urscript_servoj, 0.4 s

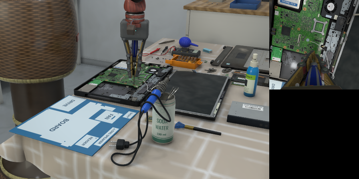R joints 40 29 41 87 0 23 -122, 442 -340 63, 0 0 -100, 99 -13 0, 10. Torso joints 265. Base. Camera 416 -1443 457, 2 92 -39, 100 -2 1
servoj([0.6926, 0.5084, 0.7151, 1.5211, 0.0045, 0.3972, -2.1357])
rq_move(235)
set_torso([0.265])
set_base([0.000, 0.000, 0.0000])

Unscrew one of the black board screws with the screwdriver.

servoj([0.6943, 0.5151, 0.7096, 1.5117, 0.0125, 0.4045, -1.2041])
rq_move(252)
